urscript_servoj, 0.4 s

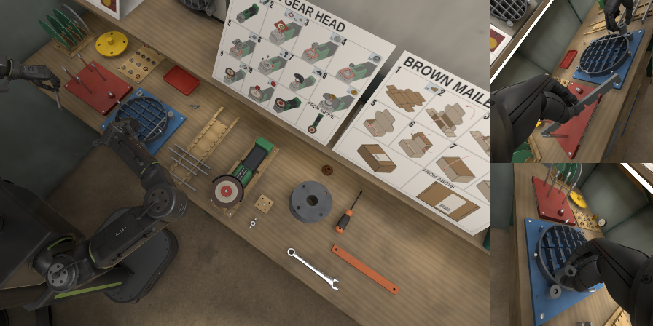R joints 105 27 -102 110 76 -53 48, 479 39 103, -3 1 -100, 71 70 -1, 16, tips 12 23 104, 20 50 105, 5 54 105, -9 36 47, -18 35 42. L joints 120 88 -100 115 100 -70 -1, 443 351 182, 0 0 -100, -87 50 0, 0, tips 13 -34 103, 20 -44 106, 5 -45 105, -8 -36 47, -18 -35 43. Torso joints 613. Base. Camera 350 -560 1013, 29 18 -94, 57 -82 2
servoj([1.8328, 0.4630, -1.7733, 1.9246, 1.3182, -0.9233, 0.8382]) # right
rq_move(204) # right
set_thumb([0.012, 0.023, 0.104]) # right
set_index([0.020, 0.050, 0.105]) # right
set_middle([0.005, 0.054, 0.105]) # right
set_ring([-0.009, 0.036, 0.047]) # right
set_little([-0.018, 0.035, 0.042]) # right
servoj([2.0925, 1.5396, -1.7440, 2.0155, 1.7513, -1.2292, -0.0231]) # left
rq_move(255) # left
set_thumb([0.013, -0.034, 0.103]) # left
set_index([0.020, -0.044, 0.106]) # left
set_middle([0.005, -0.045, 0.105]) # left
set_ring([-0.008, -0.036, 0.047]) # left
set_little([-0.018, -0.035, 0.043]) # left
set_torso([0.613])
set_base([0.000, 0.000, 0.0000])

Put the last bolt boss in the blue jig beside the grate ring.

servoj([1.7681, 0.0888, -1.7505, 1.6353, 1.2749, -0.9301, 0.9157]) # right
rq_move(251) # right
set_thumb([0.015, 0.046, 0.096]) # right
set_index([0.018, 0.040, 0.102]) # right
set_middle([0.005, 0.042, 0.100]) # right
servoj([2.0935, 1.5394, -1.7430, 2.0167, 1.7522, -1.2301, -0.0216]) # left
rq_move(253) # left
set_thumb([0.018, -0.068, 0.082]) # left
set_index([0.014, -0.021, 0.092]) # left
set_middle([0.004, -0.026, 0.093]) # left
set_ring([-0.008, -0.035, 0.047]) # left
set_base([0.000, 0.000, 0.0002])
